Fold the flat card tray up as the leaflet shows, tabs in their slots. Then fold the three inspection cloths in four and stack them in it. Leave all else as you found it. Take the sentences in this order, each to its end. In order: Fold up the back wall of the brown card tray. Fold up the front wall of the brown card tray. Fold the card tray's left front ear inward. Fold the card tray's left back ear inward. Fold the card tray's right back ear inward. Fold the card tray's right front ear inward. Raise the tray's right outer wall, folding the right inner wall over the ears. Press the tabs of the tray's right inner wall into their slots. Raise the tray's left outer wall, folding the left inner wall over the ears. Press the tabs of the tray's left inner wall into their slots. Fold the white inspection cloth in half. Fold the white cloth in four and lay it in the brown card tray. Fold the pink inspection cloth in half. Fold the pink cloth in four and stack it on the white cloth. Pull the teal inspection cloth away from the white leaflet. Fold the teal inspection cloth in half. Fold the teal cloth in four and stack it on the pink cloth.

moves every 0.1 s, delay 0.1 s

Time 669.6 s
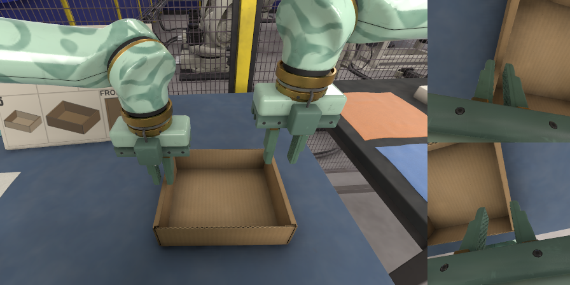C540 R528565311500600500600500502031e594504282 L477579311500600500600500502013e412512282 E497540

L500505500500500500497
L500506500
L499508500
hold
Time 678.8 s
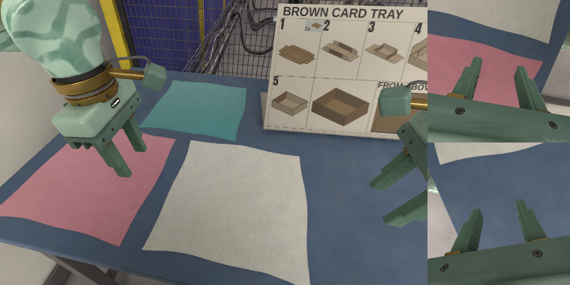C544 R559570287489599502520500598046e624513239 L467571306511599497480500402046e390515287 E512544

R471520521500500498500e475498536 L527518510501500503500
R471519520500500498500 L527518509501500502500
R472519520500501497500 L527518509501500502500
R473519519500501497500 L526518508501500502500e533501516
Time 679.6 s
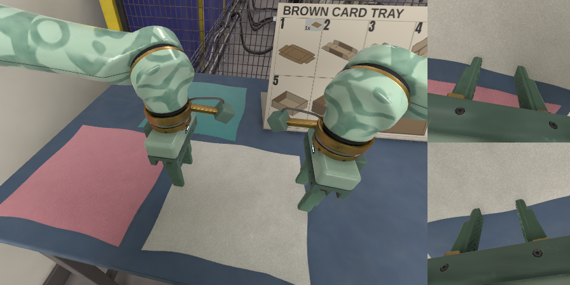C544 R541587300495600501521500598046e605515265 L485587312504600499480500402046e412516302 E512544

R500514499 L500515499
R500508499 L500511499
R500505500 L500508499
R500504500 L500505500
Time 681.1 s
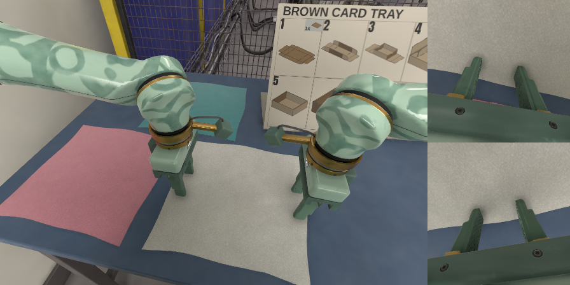C544 R541594300495600501521500598045e605520266 L485594312505600499479500402045e413521304 E512544

R500503500500500500497 L500502500500500500497
hold
R501503500500500500497 L500502500501500499497
hold
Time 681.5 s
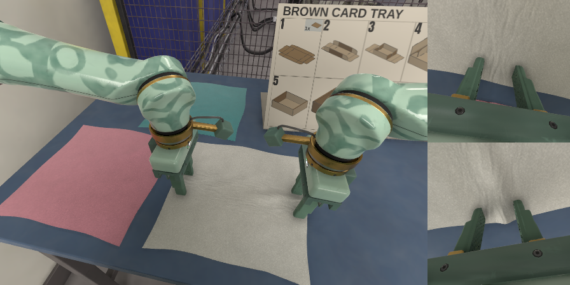C544 R541594300495600501521500598040e605520266 L485594312505600498479499402040e413521304 E512544

R500503500500500500497 L499502500500500500497
hold
R500503500500500500497 L500502501500500500497
hold
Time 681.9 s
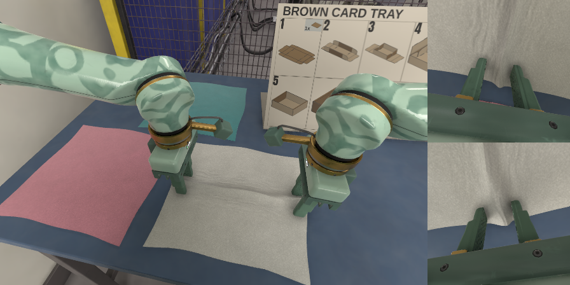C544 R541594300495600501521500598035e605520266 L485594312505600499479500402034e413521304 E512544

R500503500500500500497 L500502500501500500497
hold
R500503500500500500497 L500502500500500500497
hold
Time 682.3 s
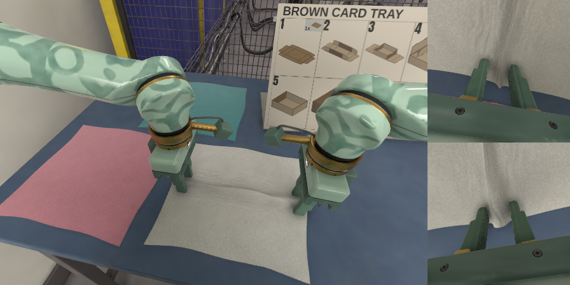C544 R541594300495600501521500598030e605520266 L485594312505600499479500402028e413521304 E512544

R500503500500500500497 L500502500500500500497
hold
R500503500500500500497 L500502500500500500497
hold
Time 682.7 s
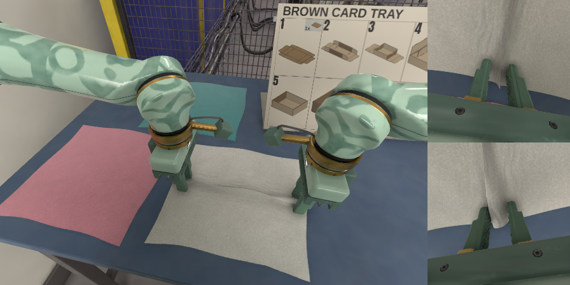C544 R541594300495600501521500598024e605520266 L485594312505600499479500402023e413521304 E512544

R500503500500500500497 L500502500500500500497
hold
R500503500500500500497 L500502500500500500497
hold
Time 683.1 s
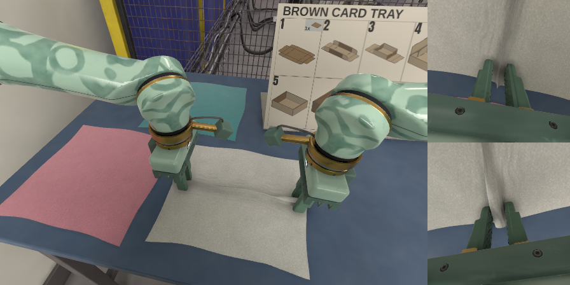C544 R541594300495600501521500598019e605520267 L485594312505600499479500402017e413521304 E512544

R500503500500500500497 L500502500500500500497
hold
R500503500500500501497 L500502500500500499497
hold
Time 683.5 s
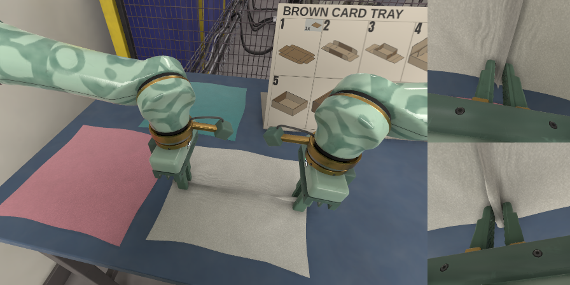C544 R541594300495600501521500598013e605520267 L485594312505600499479500402012e413521304 E512544

L500502500500500500497
hold
L499502500500500500497
hold
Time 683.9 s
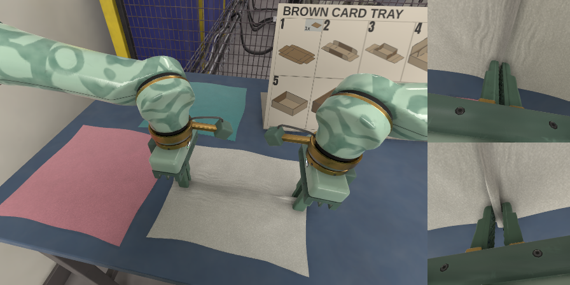C544 R541594300494600501521500598012e605520266 L485594312505600499479500402003e413521304 E512544

hold
L500502500500500500507
hold
hold
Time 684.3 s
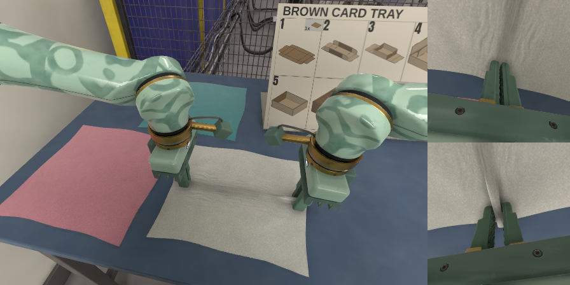C544 R541594300494600501521500598012e605520266 L485594312505600499479500402002e413521304 E512544

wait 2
R500502500500500500496 L500501500500500500504
R500501500
L500500500
R500500499
hold
R500500500500500500497
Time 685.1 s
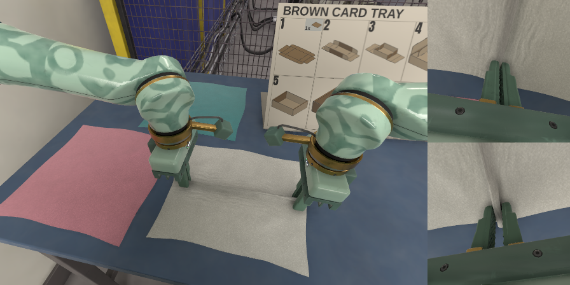C544 R541593300495600501521500598011e605520266 L485594312505600499479500402002e413521303 E512544

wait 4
L499500500
hold
L500500500
hold
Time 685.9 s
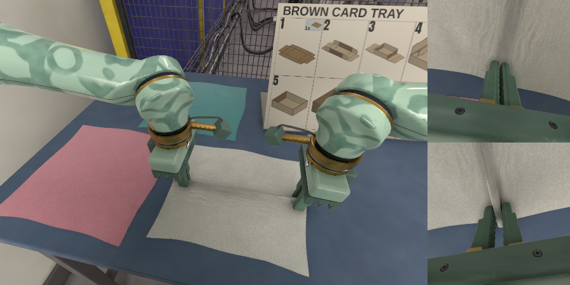C544 R541593300495600501521500598011e605520266 L485594312505600499479500402002e413521303 E512544

hold
R500494499 L500495500
R500489499 L500489500
R500486500 L500486499
R500486500 L500486499
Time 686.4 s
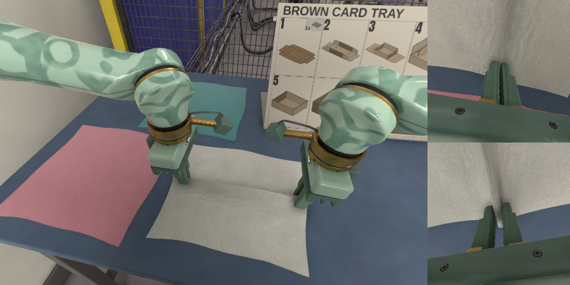C544 R541590300495600501521500598011e605519266 L485591312505600499479500402002e412520303 E512544

R500486499 L500486499
R500487500 L500487499
R500492500 L500492500
hold
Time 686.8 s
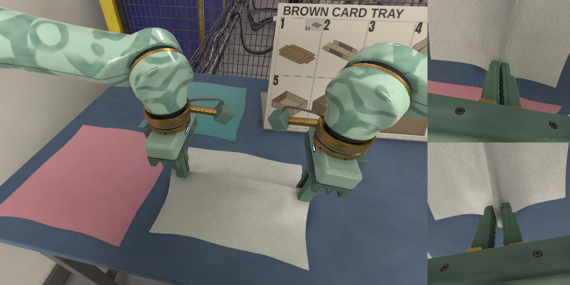C544 R541585300495600501521500598011e606516264 L485586312505600499479500402002e412517302 E512544

hold
hold
R499487494 L498487494
R498474488 L497474488
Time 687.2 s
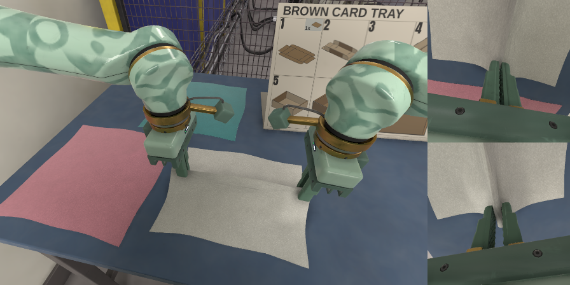C544 R541584299495600500521501598011e605515264 L485585311505600499479500402002e412516302 E512544

R496467483 L497467482
R495467479 L496467478
R494468475 L495468474
R493469471e502481486 L494469470
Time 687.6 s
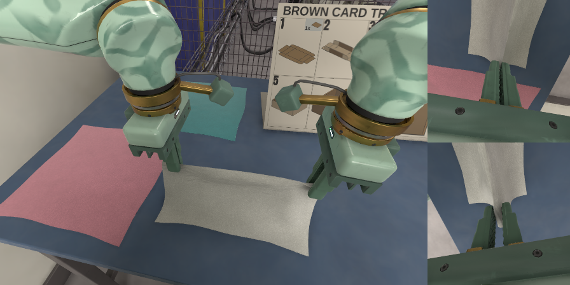C544 R539570292495600501521500598011e607509260 L483571304505600499479501402002e409510298 E512544

R493473470e502482486 L494473469
R493478471 L494478471
R495485475 L495485475
R496489480 L496490480
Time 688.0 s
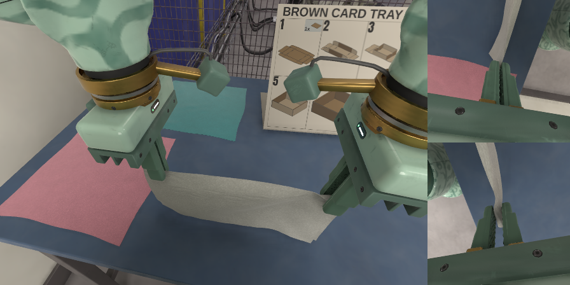C544 R537560279495600501521500598011e607502254 L480561291505600500479501402002e406504293 E512544

R497494488499500501500 L498494488498500500500
R499498495498500501500 L499497495497500500500
R501502503496500501500 L501502504496500501500
R502505510495500501500 L502505510496500501500
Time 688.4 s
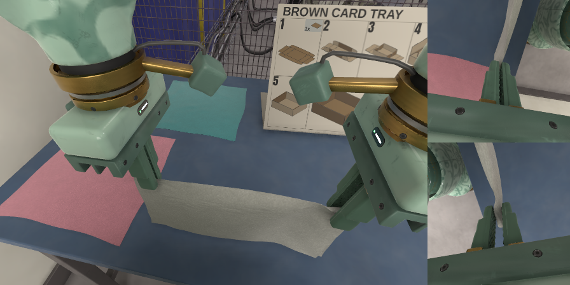C544 R536558275494600499521502598011e608500253 L479559287505600497479498402002e405503292 E512544

R504510517495499501500 L504510517495500501500e506504506
R505513522494499501500 L504513521494500501500
R506516524494500501500 L504516524494500501500
R505519525494500501500 L505519526495500502500
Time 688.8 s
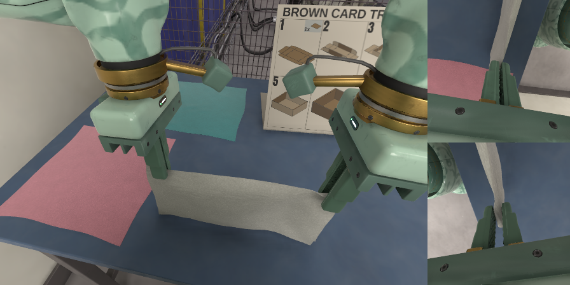C544 R538563283492599490520511597011e607504257 L481564295503599488479488403002e407506295 E512544

R506521525494500501500 L505520526495500502500
R507522525494500501500 L505521526494500501500
R506523526494500501500 L505523526494500501500
R506523526494500501500 L505523526494500501500
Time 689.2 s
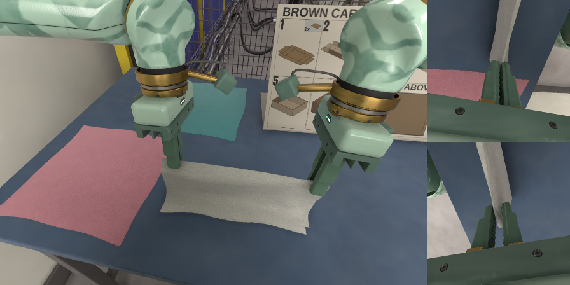C544 R540572295490597480520522596011e604511263 L484573307501597478480478405002e413511300 E512544

R506523525495500501500 L505522526494500501500
R506522525495500501500 L505522525495500501500
R506521524494500501500 L505521524495501502500
R506519523494500501500 L504519523494501502500
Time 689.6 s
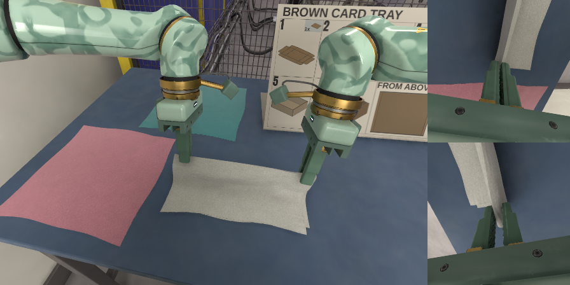C544 R542582306488595470519532593011e599518270 L486583318499595468480468407002e421518305 E512544

R506516521494499501500 L504516521494500501500
R505513519495499501500 L504513519495500501500
R504509516496500500500 L503509517496500501500
R504506512 L502505513498500501500
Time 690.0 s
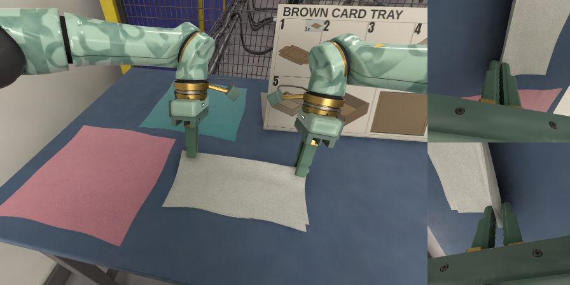C544 R544589315486591461517541589011e591524276 L488590327497591459480459411002e431524309 E512544

R502502507500500500500 L500502507
R501499502500500500500
hold
hold
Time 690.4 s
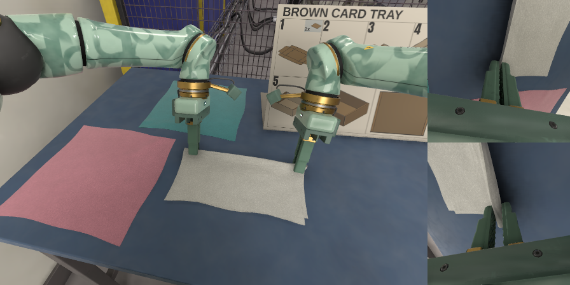C544 R545591318486590459517543589011e587526279 L489592330497591458480458411002e435525309 E512544

R501498500501500500533 L500498501500500501533
R501495502 L500495503
R502489506503500499500 L501489506503500499500
R502482508506500498500 L502482507506500498500
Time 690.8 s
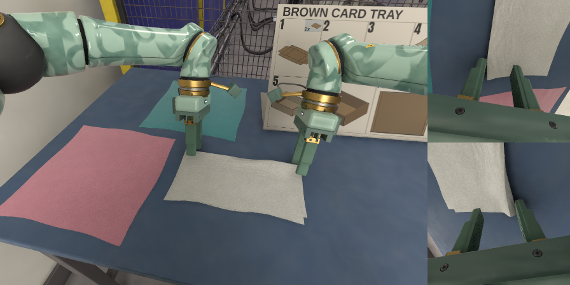C544 R545590319486591460517542589044e587526278 L489590331496591458480458411035e436525309 E512544

R501473508511500497500 L502473508511500498500
R500469507515502497500 L500469507515500497500
R495480502511508497500 L490477502512500497500
R489494498504515497500 L478490498506499498500
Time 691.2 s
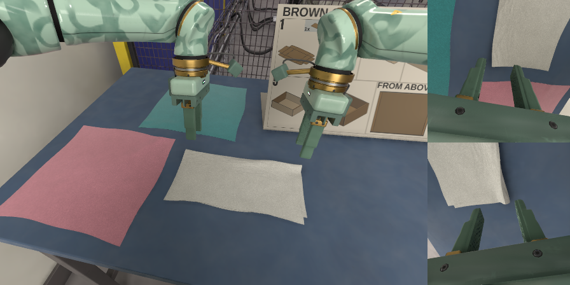C544 R546579323489597477522525594044e589518276 L489580335500597475479475405035e432518307 E512544

R485502496501518497500 L473497498503499499500
R485502495501519497500 L472496497502500499500
R486500494502519497500 L473494496502500499500
R487501494501518497500 L473496496502500500500
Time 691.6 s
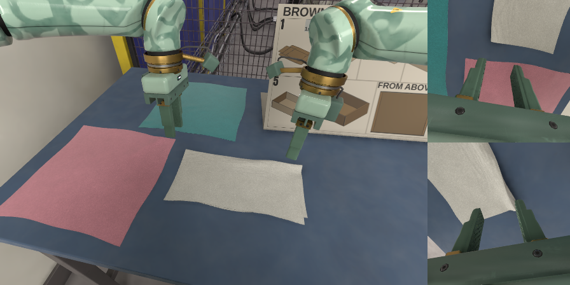C544 R540579321489598482548521585044e591517275 L477577334502598480479481404035e419515304 E512544

R487502495501518498500e499498500 L473497497502500500500
R486501495501519498500e498497500 L473496497502500499500e475495488
R486500495501519497500e497497500 L473495496503500499500
R486500494502518497500 L473495496503500500500
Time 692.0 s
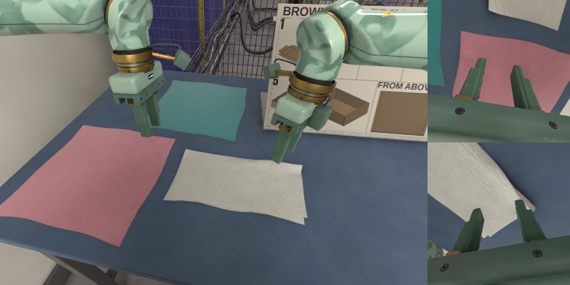C544 R534580319489599487571517569044e590516274 L465576333504599484479485403035e407514299 E512544

R487501494501518497500 L473496497502500500500
R487501495501519498500 L473496497502500499500
R487501495501519498500 L473496496503500499500
R487501495501518497500 L472495496503500499500
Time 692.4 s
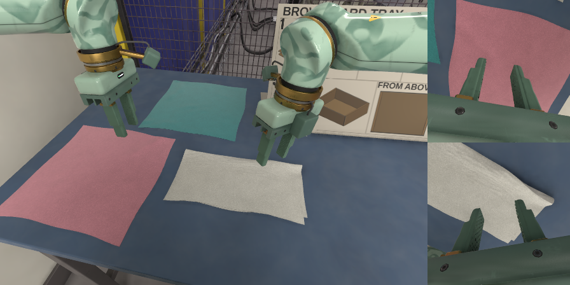C544 R528581317491599492588512546044e588515275 L453574331505599488479489403035e397514292 E512544

R487501494501518497500 L473495496502500499500
R486501494501518497500 L473496497502500500500
R487501495501518497500 L473496497503500500500
R487501495502518498500 L473496497503500499500
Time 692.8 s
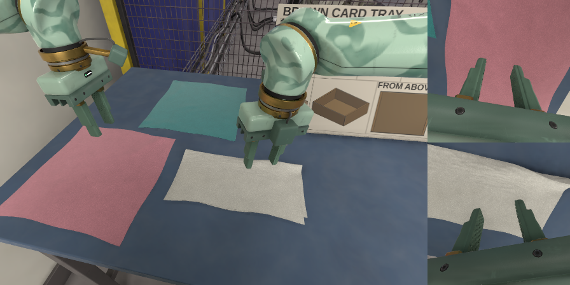C544 R522581315494600496598507521044e585515276 L441573330506599492479494402035e387516285 E512544

R487501494502519498500 L473496497502500499500e482511484
R487501494501519497500 L473496496502500500500e482513483
R487501495501518497500 L473496496503500500500e485513485
R488501495501517497500 L475496497503500500500e486513485
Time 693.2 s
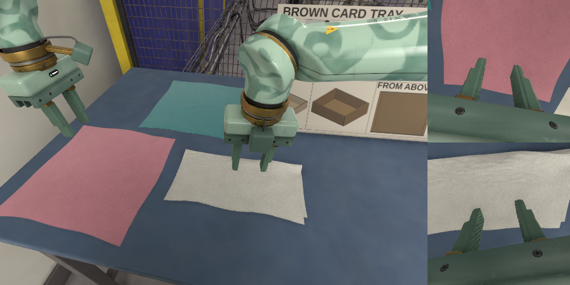C544 R517582312498600499600502492044e580514278 L429571329508600496479498402035e379520277 E512544

R493500496501511498500 L485497498e492508491
R498500498
L500499500
hold
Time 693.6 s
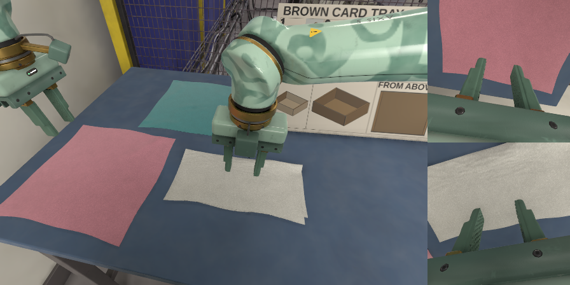C544 R514582311500600500598500479044e577513278 L424570328508600498479500402035e375524273 E512544

hold
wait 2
L500498499
hold
L500499500
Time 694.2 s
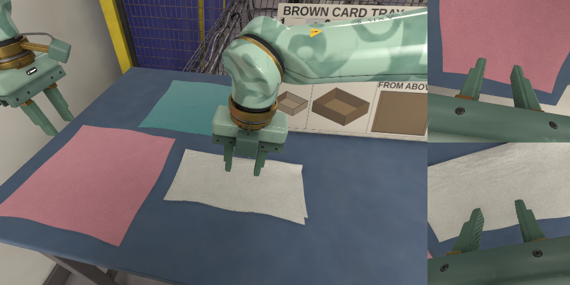C544 R514582311500600500598500479044e577513278 L424570328508600498479500402035e375524273 E512544

hold
hold
R499507501500500500505
R498514502
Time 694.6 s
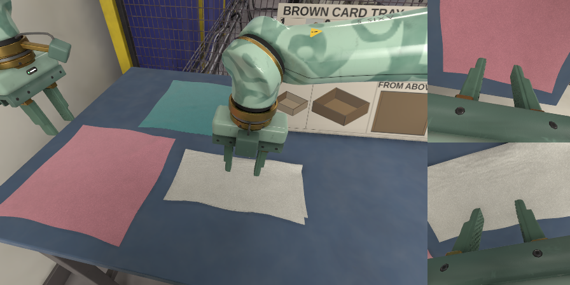C544 R514583311500600500598500479044e577513278 L424570328508600498479500402035e375524273 E512544

R497517503
R497516503
R498514501
R500513499
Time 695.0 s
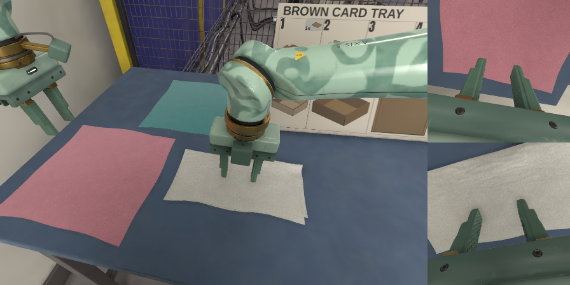C544 R513590313500600500598500479049e575517280 L424570328508600498479500402035e375524273 E512544

R501509499
R500506500
hold
hold
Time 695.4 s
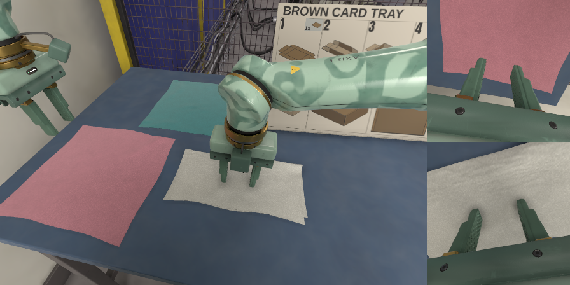C544 R513594313500600500598500479049e575520281 L424570328508600498479500402035e375524273 E512544

hold
hold
R500501499
R500502499
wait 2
R500502499500500501497
hold
R500503499499500500497
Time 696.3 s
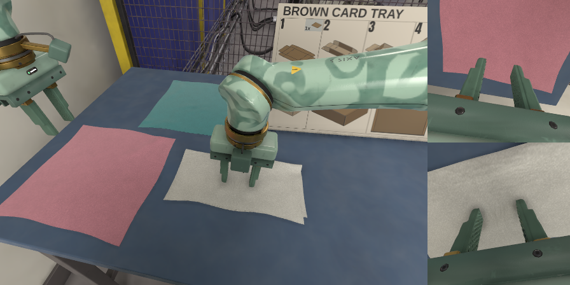C544 R513594313500600500598500479046e575520281 L424570328508600498479500402035e375524273 E512544

hold
R500502499500500500497
hold
R500502500500500500497
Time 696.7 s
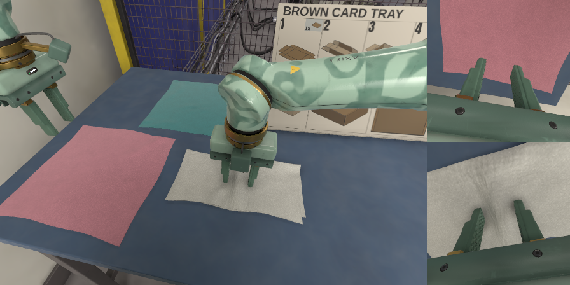C544 R513594313500600500598500479042e575520281 L424570328508600498479500402035e375524273 E512544

hold
R500502499500500500497
hold
R500502499500500500497
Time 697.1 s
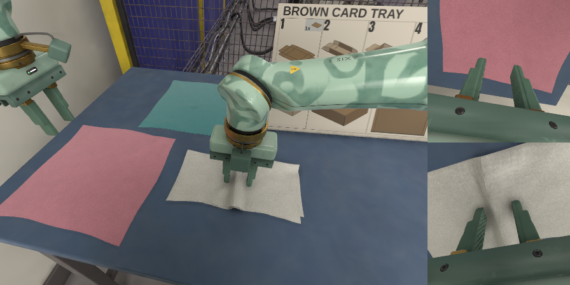C544 R513594313500600500598500479036e575520281 L424570328508600498479500402035e375524273 E512544

hold
R500502499500500500497
hold
R500502500500500500497
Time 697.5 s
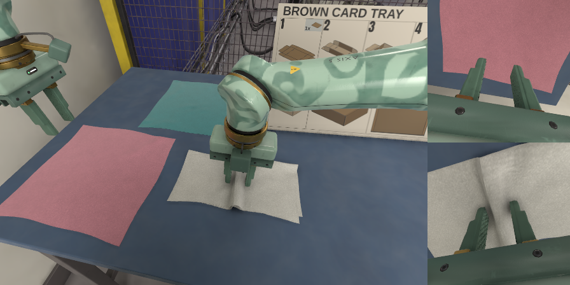C544 R513594313500600500598500479031e575520281 L424570328508600498479500402035e375524273 E512544

hold
R500502499500500500497
hold
R501502499500500500497
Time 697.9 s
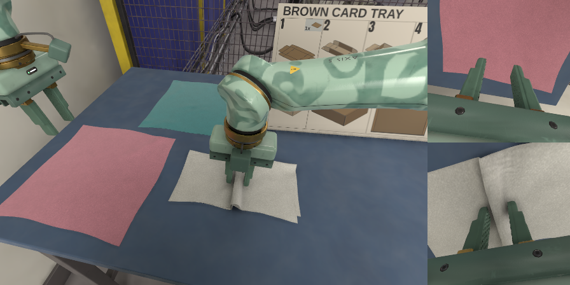C544 R513594313500600500598500479025e575520281 L424570328508600498479500402035e375524273 E512544

hold
R500502500500500500497
hold
R500502499500500500497
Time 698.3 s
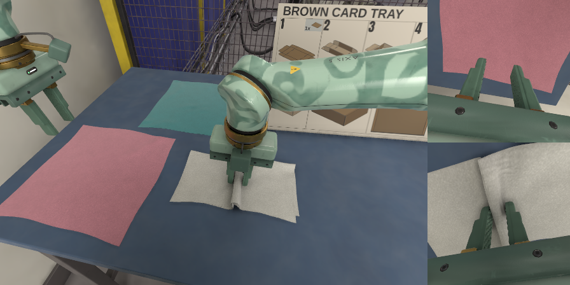C544 R513594313500600500598500479020e575520281 L424570328508600498479500402035e375524273 E512544

hold
R500502499500500500497
hold
R500502499500500500497
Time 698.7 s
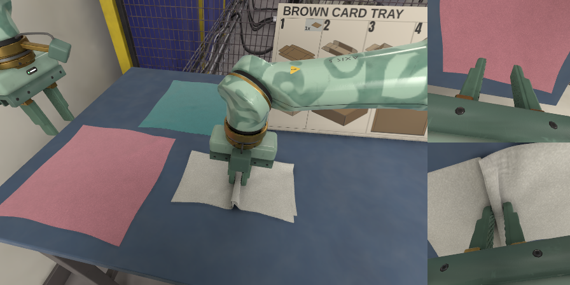C544 R513594313500600500598500479015e575520281 L424570328508600498479500402035e375524273 E512544

hold
R501502499500500500497
hold
hold
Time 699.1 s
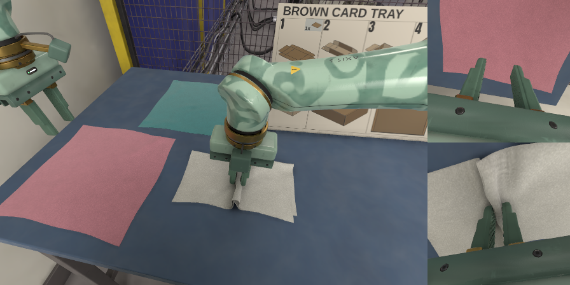C544 R513594313500600500598500479011e575520281 L424570328508600498479500402035e375524273 E512544

hold
R500502500500500500497
R500501500500500500497
R500500499500500500497
R500499499500500500497
R500498500500500500497
R500496500
R500491499
R500485499
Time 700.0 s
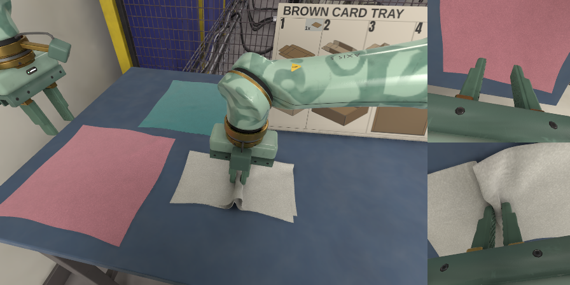C544 R513592313500600500598500479011e575520281 L424570328508600498479500402035e375523273 E512544

R500481500
R500478500
R500477499
R500478499
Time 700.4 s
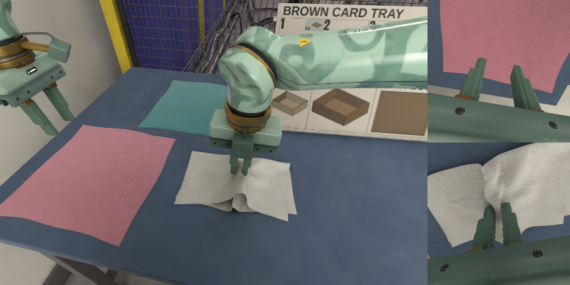C544 R513584313500600500598500479011e575515279 L424570328508600498479500402035e375523273 E512544

R500487500
R500495500
hold
R500500499
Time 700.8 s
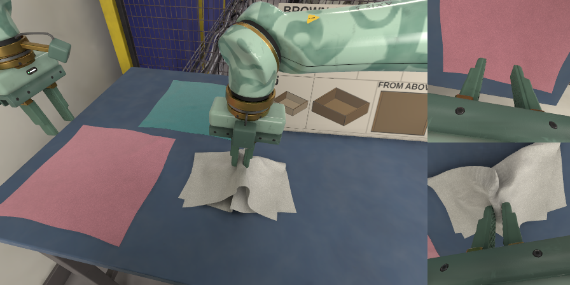C544 R513579313500600500598500479011e575512278 L424570328508600498479500402035e375523273 E512544

hold
hold
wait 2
R500507499
R500514499
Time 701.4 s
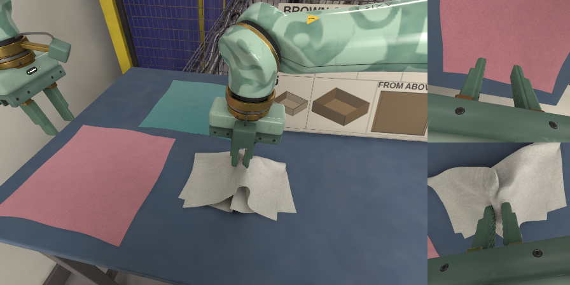C544 R513580313500600500598500479011e575512278 L424570328508600498479500402035e375524273 E512544

R500517500
R500517500500500500497
R500517499
R500516499
